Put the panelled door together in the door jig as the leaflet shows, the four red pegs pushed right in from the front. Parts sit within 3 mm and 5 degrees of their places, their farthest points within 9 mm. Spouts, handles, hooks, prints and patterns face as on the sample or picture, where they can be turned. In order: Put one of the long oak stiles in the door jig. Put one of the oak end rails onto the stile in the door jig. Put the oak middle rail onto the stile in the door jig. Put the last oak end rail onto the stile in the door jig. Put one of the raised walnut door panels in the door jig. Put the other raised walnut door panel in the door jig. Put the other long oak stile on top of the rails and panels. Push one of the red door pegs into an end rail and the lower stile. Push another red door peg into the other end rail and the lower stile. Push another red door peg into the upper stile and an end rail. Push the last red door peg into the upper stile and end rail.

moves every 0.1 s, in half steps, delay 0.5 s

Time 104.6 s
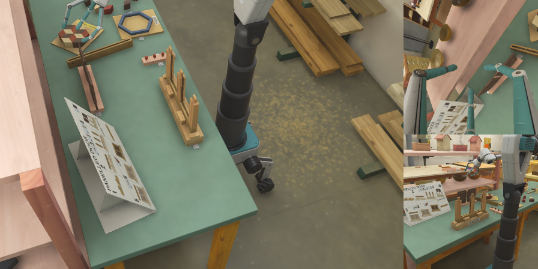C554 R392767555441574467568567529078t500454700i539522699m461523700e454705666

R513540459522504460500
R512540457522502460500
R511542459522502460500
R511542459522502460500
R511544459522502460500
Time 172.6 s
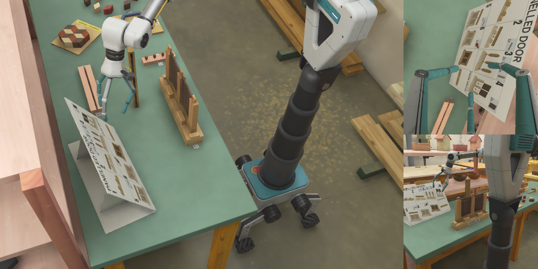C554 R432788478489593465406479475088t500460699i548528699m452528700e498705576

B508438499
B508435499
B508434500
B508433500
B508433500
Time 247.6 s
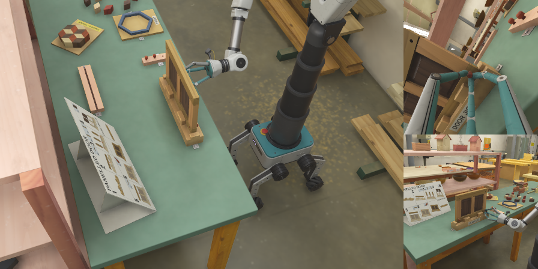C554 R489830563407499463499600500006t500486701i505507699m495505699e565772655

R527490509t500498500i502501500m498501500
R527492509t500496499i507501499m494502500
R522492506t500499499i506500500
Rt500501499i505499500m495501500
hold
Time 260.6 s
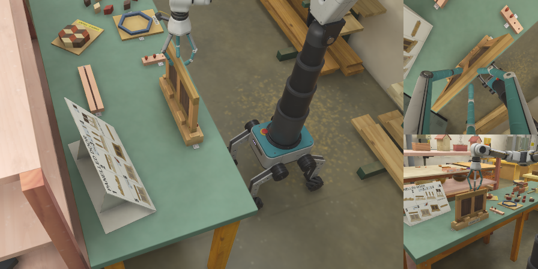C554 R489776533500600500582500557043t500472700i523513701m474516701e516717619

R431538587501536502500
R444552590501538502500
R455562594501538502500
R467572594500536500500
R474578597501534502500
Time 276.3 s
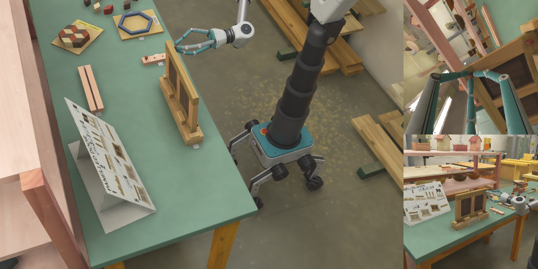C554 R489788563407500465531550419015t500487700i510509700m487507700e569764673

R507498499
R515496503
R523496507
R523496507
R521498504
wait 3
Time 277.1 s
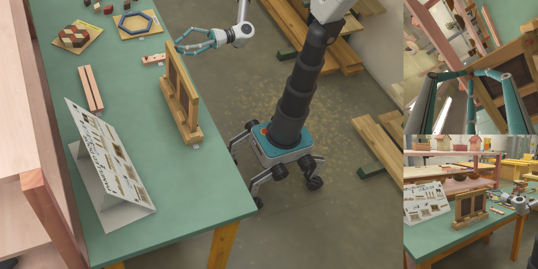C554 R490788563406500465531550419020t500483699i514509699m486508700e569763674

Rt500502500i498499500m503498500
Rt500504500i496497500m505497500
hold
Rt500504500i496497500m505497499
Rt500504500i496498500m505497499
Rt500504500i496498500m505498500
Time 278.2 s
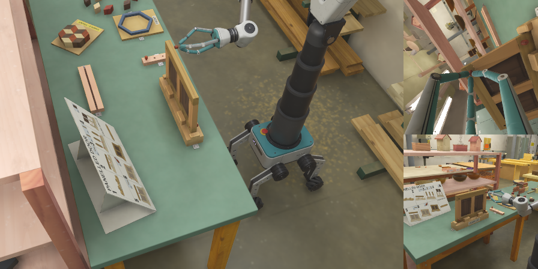C554 R493788565406500465531550419005t500490699i508505699m493504699e570763675

R502498499t500505498i493496497m507496497
R499498498t500505498m508496497
R496498498i493496497
R493496495m507496497
R488496491502500499500
R483496491502500496500
R480496490
R479496489502500493500
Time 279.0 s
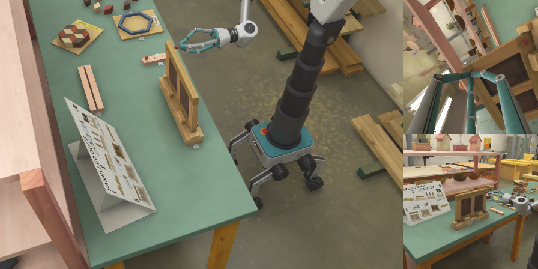C554 R493788565406500465531550419000t500494699i505503700m495503700e570763675

R479496489
R479494489503500495500
R474494490503500495500
R474494490
R478494492502500496500i494496497
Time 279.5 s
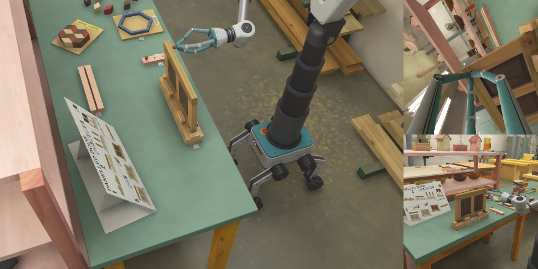C554 R489787563406502465531550419000t500494699i505503700m496502700e569763674

R482496494
Rt500514494i481490491m517490492
Rt500524489i469483483m529483485
Rt500527487i465481480m532481482
Rt500521491i472485486m526485487
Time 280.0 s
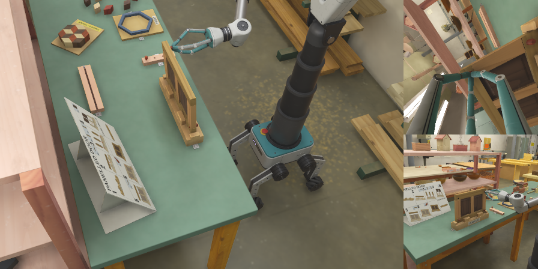C554 R485787561407506464534550421000t500494699i506502700m497502699e567763672

Rt500515494i478489490m519488492
Rt500510497i485493495m512492496
R495496497t500508497i487494495m510493496
R506498501498500504500t500499499i497500498m500499499
R522500508t500489500i508506499m488506501
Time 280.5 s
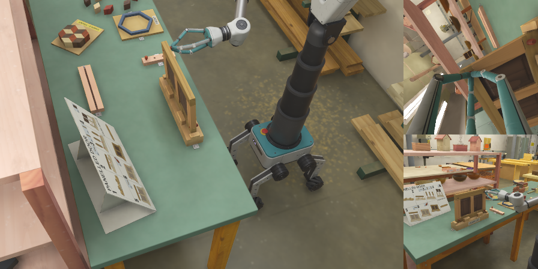C554 R485787561407508464535550421000t500495699i506502699m498502698e566763672

R542502518498500507500t500486501i511508500m485508502
R551504526502500503500i511507501e516484533
R543506532508498497500
R518508536514496486500m498501500
R492512539521496476500
R474514538525494467500
R466514537527494463500
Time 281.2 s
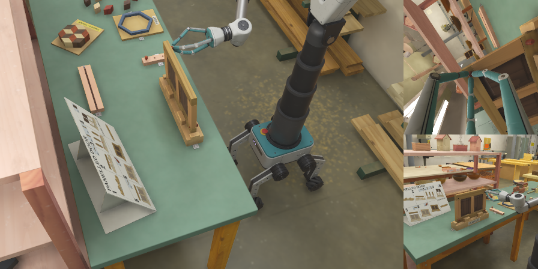C554 R487788563407506464534550420015t500485699i512507699m489507699e568763674

R463514537527494463500
R464514536529494462500
R466514532528492461500
R469512529528492461500
R471512525528490461500
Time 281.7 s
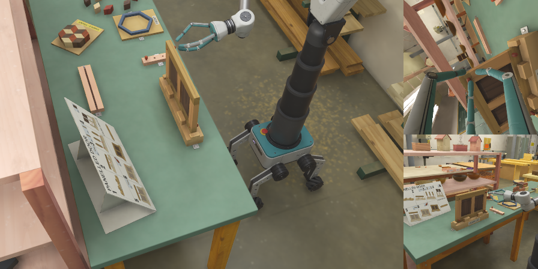C554 R490791570409520463542554427027t500480700i518510699m483510700e568755682

R475512523528490461500
R476512521526490459500
R475512520526490459500
R472516519526490459500
R466520522526488459500
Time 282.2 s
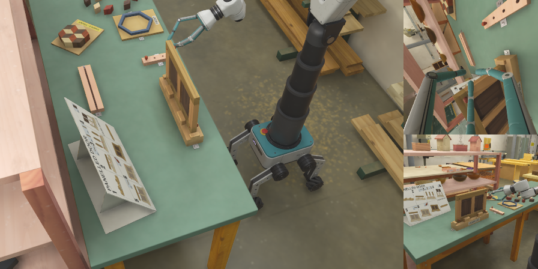C554 R482797579421552466561553441027t500480700i518510699m483510700e560742688

R459524525526488459500
R450528527526486459500
R441532529525486460500
R432536530525486460500
R425542534525486460500
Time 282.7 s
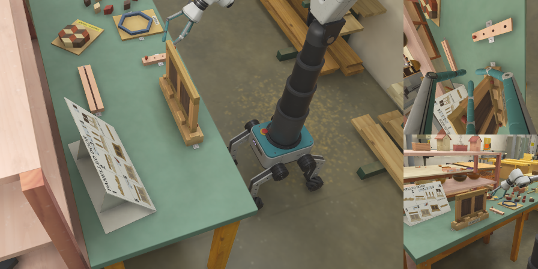C554 R477802584443578474579543456027t500480700i518510699m483510700e550732686

R419544536523484459500
R422548533522486463500
R434550529517488469500
R455550520514492479500
R476546514
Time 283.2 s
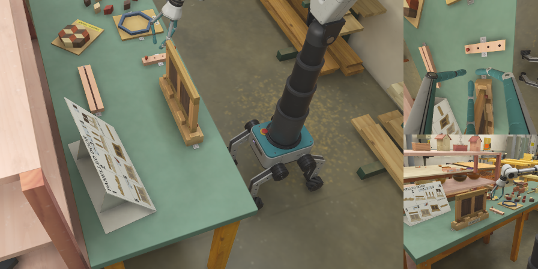C554 R467810591471595486593524471027t500480700i518510699m483510700e539728676

R492536506505498496500
hold
hold
hold
hold
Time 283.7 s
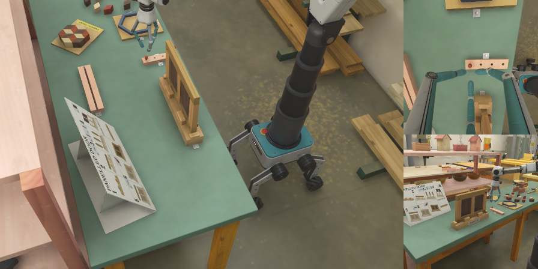C554 R453822599498600498598502483027t500480700i518510699m483510700e527730654

hold
R502508499
R503520498
R503532498
R502534496
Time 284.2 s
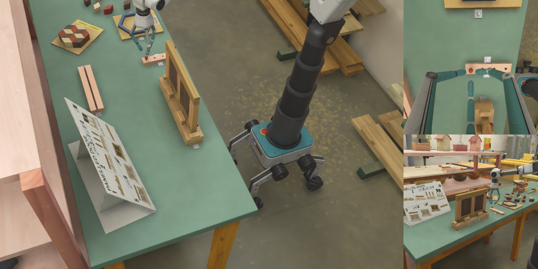C554 R451827600500600500599500483027t500480700i518510699m483510700e526731650

R502534499
R503530498
R504524499
R504514499
R503506500
hold
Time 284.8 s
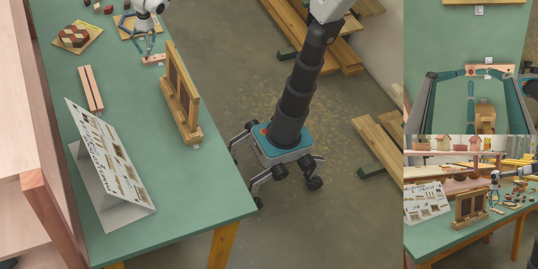C554 R451832600500600500599500483027t500480700i518510699m483510700e526734648

hold
hold
Rt500509500i491495500m509495500
Ri490494499m510494499
Rt500509500i490494499m510494499
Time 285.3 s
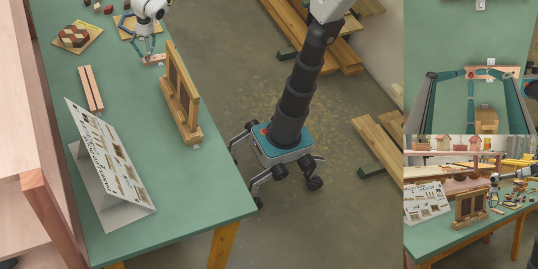C554 R451837600500600500599500483027t500480700i518510699m483510700e527736645

Rt500505500i491495498m509495498
Rt500508499i488494497m512493497
Rt500510497i487493496m513492496
Rt500513496i486493495m514491495
Rt500515494i484492493m515491493
Rt500516494
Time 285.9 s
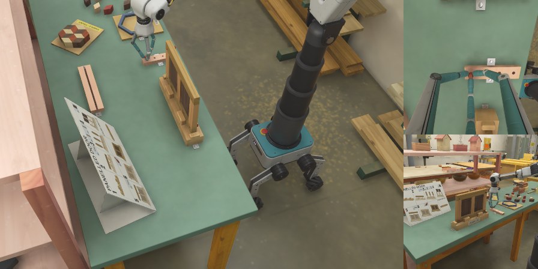C554 R451837600500600500599500483011t500488700i510506700m490506700e527736645

Rt500516494
hold
hold
R503490498
R503480498e495488504
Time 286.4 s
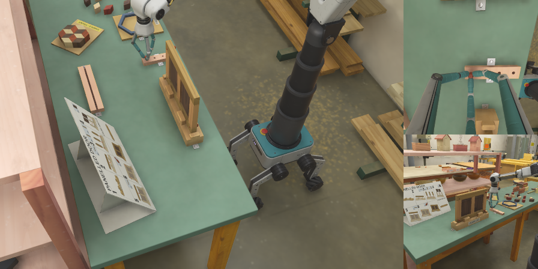C554 R451837600500600500599500483008t500490700i509506700m491506700e527736645

R502466499
R503456500
R504460499
R504468499
R503480500
hold
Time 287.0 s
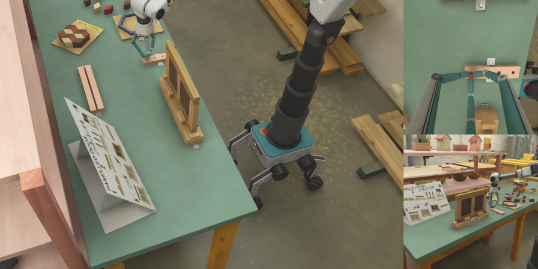C554 R451836599500600500599500483008t500490700i509507700m491506700e527735646

hold
hold
R518492491498500504500
R538486480496502511500
R569476468493506523500
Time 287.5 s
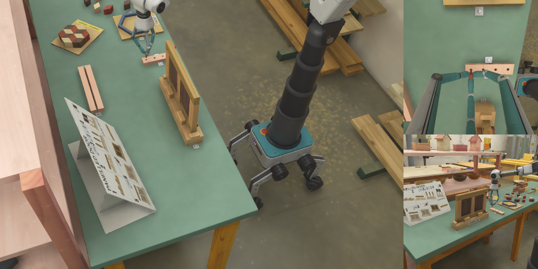C554 R451829600500600500599501483008t500490700i509507700m491506700e526732649

R593466457490508533500
R614460448487510538500
R621458440484512541500
R622458435484512541500
R619458432482512539500
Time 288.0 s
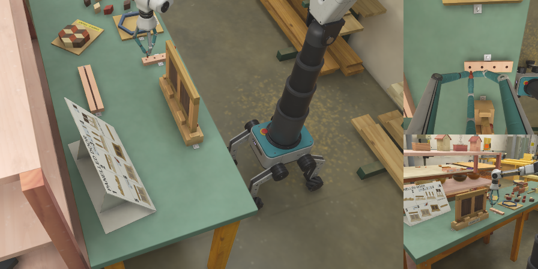C554 R454828598496600499598504483008t500490700i509507700m491506700e527732652

R613456427482510539500
R605456423480510539500
R597456416478510540500
R588456411477510539500
R580456404477510539500
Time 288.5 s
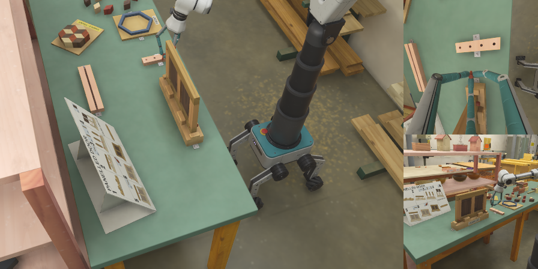C554 R475820586467594492592530473008t500490700i509507700m491506700e538734671

R573456399475510540500e522576434
R570458394474510538500
R564458391473508537500
R562460391473508537500
R559462390470506536500
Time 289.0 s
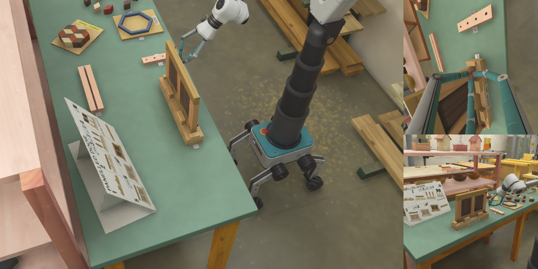C554 R495810568440578482577550461008t500490700i509507700m490506700e546746671

R557464391470506536500
R556468393469504535500e528550407
R554470391469504535500e527542402
R552470388467502536500e526534401
R552472388466502534500e529528398
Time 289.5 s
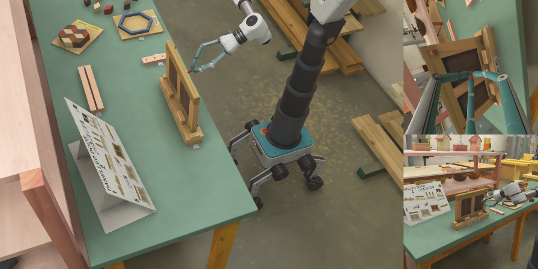C554 R507800545420555474559560445008t500491700i509507700m490506700e551763653

R549474390468502533500e528522397
R538480399471502528500
R523486413476500524500
R502496438485500517500
R486504460492500509500
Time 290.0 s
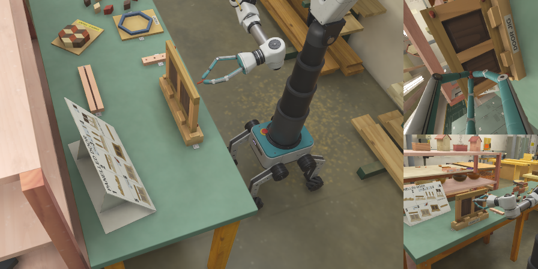C554 R518791521409525468541558429008t500491700i509507700m490506700e558774631

R485506481
hold
R499502498500498500500
hold
hold
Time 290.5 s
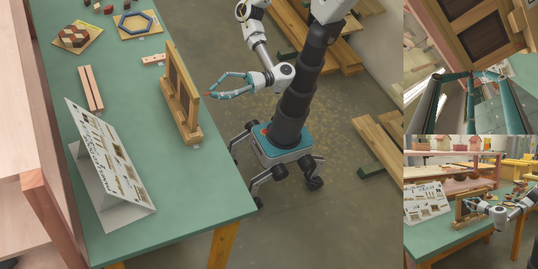C554 R523787502406502467530551419008t500491700i509507700m490506700e563778611

hold
hold
hold
hold
hold
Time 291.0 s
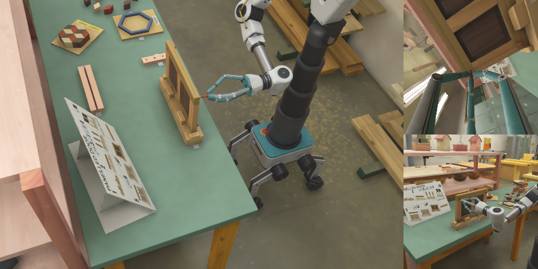C554 R521788500406501466530550419008t500491700i509507700m490506700e563777609

R499498496
R493498495
R488498491
R483496491
R483496491
R485496491
R489498493502500499500
R489496493502500496500
R488494494502500493500
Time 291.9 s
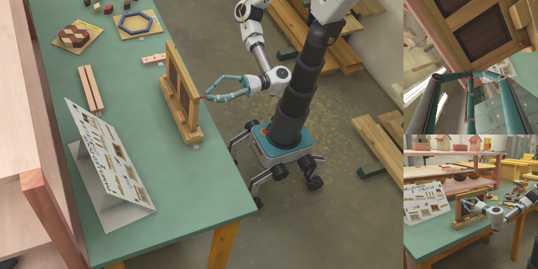C554 R519788500406501466530550419008t500491700i509507700m490506700e563777609

R488494494504500492500
R488494494
R489494493503500495500
R492496493502500496500
R493496495502500496500
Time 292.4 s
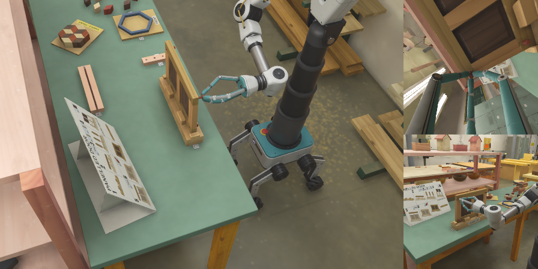C554 R515788498406503466531550419008t500491700i509507700m490506700e562776608

hold
hold
hold
hold
R496500498
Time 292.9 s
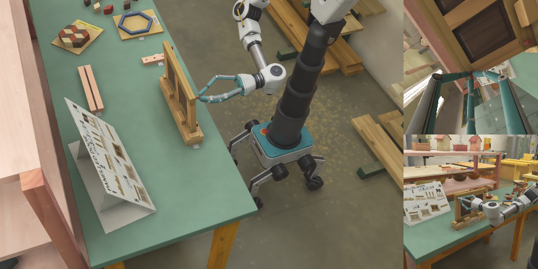C554 R513787497406507466533550420008t500491700i509507700m490506700e560776608

R493500498500498500500
R489500496500496500500e485490507
R488500497498496501500e483490508
R489500496498496501500
hold
R495500497
hold
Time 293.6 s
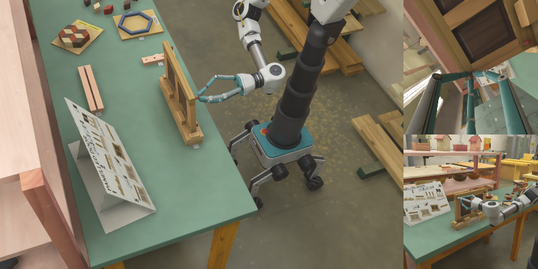C554 R512787497406508466533550420008t500491700i509507700m490506700e560775608

hold
R502500499500500503500
R506502501499500506500
R515504503499500508500
R522504506496500511500
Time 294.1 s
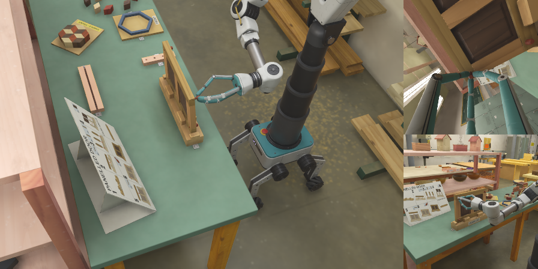C554 R511787497407508464535550421008t500491700i509507700m490506700e558774609

R522504506495500509500
R519502505496500508500
hold
hold
hold
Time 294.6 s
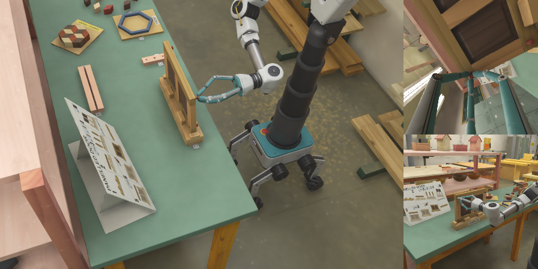C554 R512788497407505464534551420008t500491700i509507700m490506700e558774609

hold
Rt500501500i497497499m504498499
R504498499t500501500i500500501m500500501
Rt500499500i501500500m499500500
Rt500499499i501501499m499501499
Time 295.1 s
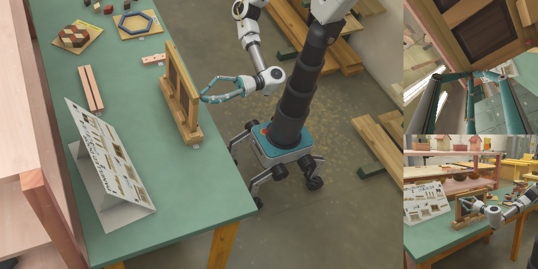C554 R514788498407500464531550419008t500491700i509507700m490506700e560775609

Rt500498499i501501499m499501499
Rt500498500i502501500m498501500
Rt500495500i504501500m496502500
Ri503500500m497501500
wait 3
R504498499
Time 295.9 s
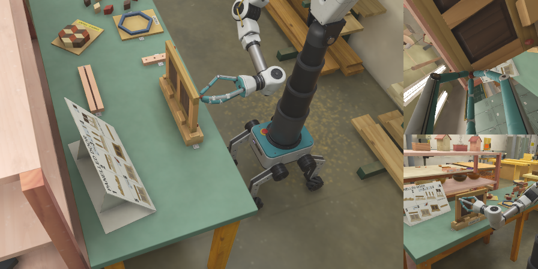C554 R515788498407500464531550419014t500487700i511509700m488508700e560775609

R511498501
R519498505
R523498507
R521498507
R515498503m501499500
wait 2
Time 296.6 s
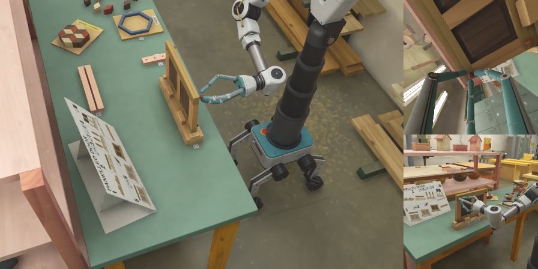C554 R515788498407500464531550419021t500483700i514509700m485509700e560776610

hold
R503498500t500503500i497498500m504498500
Rt500505500i495497500m506497500
Rt500505500i495497500
R502498499t500505500i495497500m506497500
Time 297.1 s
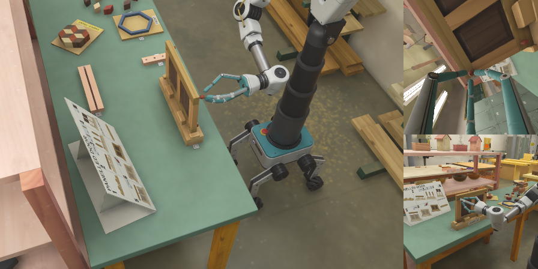C554 R518788499407500464531550419020t500483700i514509700m486508700e561776610

Rt500505500i495497500m505497500
Rt500505500i495497500m505497500
Rt500505500i495497500
Rt500502500i498499499m502499499
R500498497t500508497i489493495m512493495
R496498495t500506497i492495496m509495496
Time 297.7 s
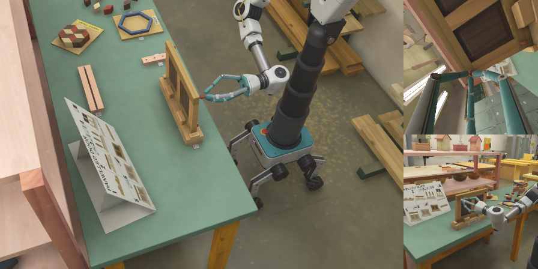C554 R519788500407500464531550419007t500489700i509505700m492505700e561776611

R491498495t500505498
R485496494502500499500
R481496492502500496500
R478496492503500495500
R477496490502500493500
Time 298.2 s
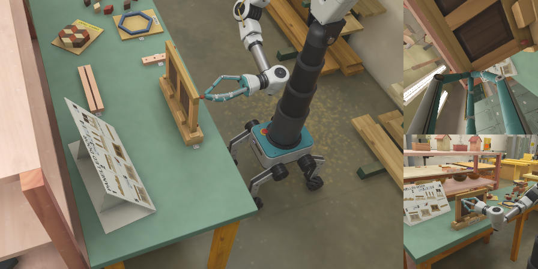C554 R518788499407500464531550419000t500494700i505503700m496502700e561776610

R477496490502500493500
R474496490e483490495
R471498489503500495500i493496497m507496497
R473498488503500495500
R478498492m507497498
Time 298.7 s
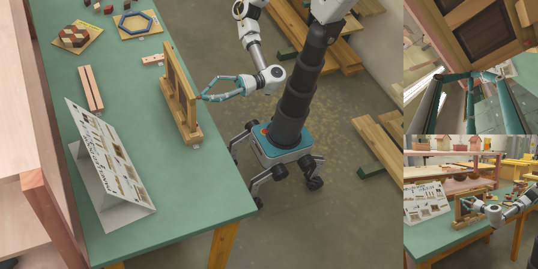C554 R514788498407502464533550420000t500494699i505502700m496502700e560776610

R484498492t500504498
Rt500508497i489495496m511495497
R482498494502502499500
Ri488495496
hold
